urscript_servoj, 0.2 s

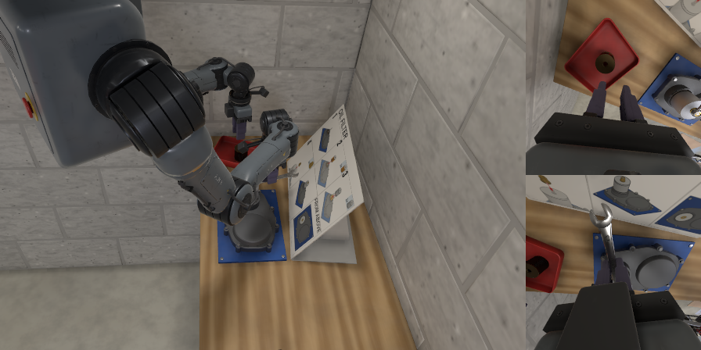R joints 21 -6 -25 68 -44 -87 85, 474 -7 970, 3 -1 -100, -26 -97 0, 12. L joints 17 -3 8 76 -61 -96 -141, 498 202 992, 0 0 -100, -26 -97 0, 28. Torso joints 760. Base. Camera -156 -711 1879, 47 55 -69, 80 -59 7
servoj([0.3581, -0.1066, -0.4312, 1.1853, -0.7720, -1.5175, 1.4761]) # right
rq_move(222) # right
servoj([0.2998, -0.0580, 0.1456, 1.3352, -1.0609, -1.6834, -2.4686]) # left
rq_move(179) # left
set_torso([0.760])
set_base([0.000, 0.000, 0.0000])

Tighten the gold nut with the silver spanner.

servoj([0.3209, -0.0982, -0.4118, 1.2332, -0.7206, -1.5395, 1.5387]) # right
rq_move(254) # right
servoj([0.2989, -0.0584, 0.1450, 1.3355, -1.0609, -1.6831, -2.4680]) # left
set_base([0.000, 0.000, 0.0001])
